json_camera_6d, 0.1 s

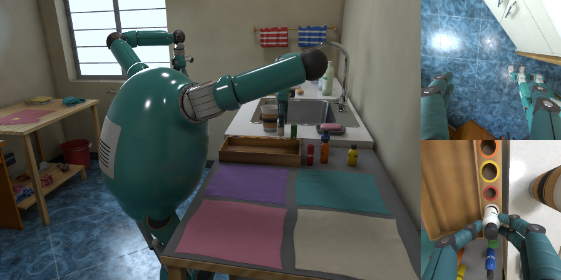R 292 -76 1351, 3 94 35, 24 -34 91, 21, tips 0 -21 145, 12 19 146, -12 15 147. L -152 -292 1725, 4 94 35, 54 27 -80, 126, tips 0 75 145, 12 -74 147, -12 -74 147. Base. Camera 524, -4 -94 -35
{"right": {"position": [0.292, -0.076, 1.351], "rotation": [-0.969, -0.057, 0.240, 0.245, -0.345, 0.906], "gripper": 0.021, "thumb": [0.000, -0.021, 0.145], "index": [0.012, 0.019, 0.146], "middle": [-0.012, 0.015, 0.147]}, "left": {"position": [-0.152, -0.292, 1.725], "rotation": [0.842, -0.216, 0.494, 0.538, 0.274, -0.797], "gripper": 0.126, "thumb": [0.000, 0.075, 0.145], "index": [0.012, -0.074, 0.147], "middle": [-0.012, -0.074, 0.147]}, "base": [0.000, 0.000, 0.000]}

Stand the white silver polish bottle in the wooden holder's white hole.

{"right": {"position": [0.292, -0.066, 1.354], "rotation": [-0.969, -0.057, 0.240, 0.244, -0.347, 0.906], "gripper": 0.006, "thumb": [0.000, -0.014, 0.143], "index": [0.012, 0.013, 0.144], "middle": [-0.012, 0.010, 0.145]}, "left": {"position": [-0.152, -0.292, 1.725], "rotation": [0.842, -0.217, 0.494, 0.538, 0.273, -0.798], "gripper": 0.126, "thumb": [0.000, 0.075, 0.145], "index": [0.012, -0.074, 0.147], "middle": [-0.012, -0.074, 0.147]}, "base": [0.000, 0.000, 0.000]}
